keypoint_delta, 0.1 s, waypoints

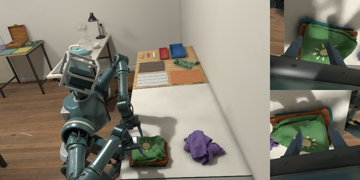R -123 854 782, 19 95 25, -98 18 5, 63. L -119 852 906, 17 98 -12, 99 -17 0, 62. Base. Camera 950, -7 51 86, 99 14 0

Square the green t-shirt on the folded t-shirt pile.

R494528500496501501505499500 L491526500 B500500500
